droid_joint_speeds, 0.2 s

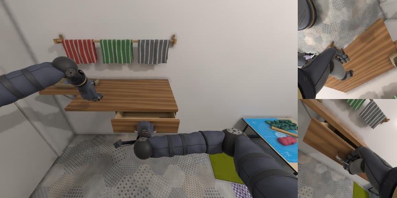R joints 72 15 -95 107 8 -91 95, 555 35 725, 44 0 -90, 90 1 44, 4, tips 16 41 124, 20 60 125, 4 60 126, -12 60 121, -28 56 109. L joints 106 53 -92 94 81 -74 -142, 665 289 935, 93 -8 -35, 34 -3 94, 34, tips 15 -22 124, 21 -71 126, 4 -71 125, -12 -72 122, -27 -74 109. Torso joints 485. Base. Head 0 33. Camera 141 1 1217, 84 0 -55, 0 -100 0

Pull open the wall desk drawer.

[-0.08, -0.02, 0.01, 0.23, -0.02, -0.27, 0.05, 1.00, 0.000, 0.000, 0.000, 0.000, 0.000, 0.000, 0.000, 0.000, 0.000, 0.000, 0.000, 0.000, 0.000, 0.000, 0.000, 0.00, 0.00, 0.00, 0.00, 0.00, 0.00, 0.00, 0.65, 0.000, 0.000, 0.000, 0.000, 0.000, 0.000, 0.000, 0.000, 0.000, 0.000, 0.000, 0.000, 0.000, 0.000, 0.000, 0.000, 0.000, 0.000, 0.00, 0.00, 0.00]
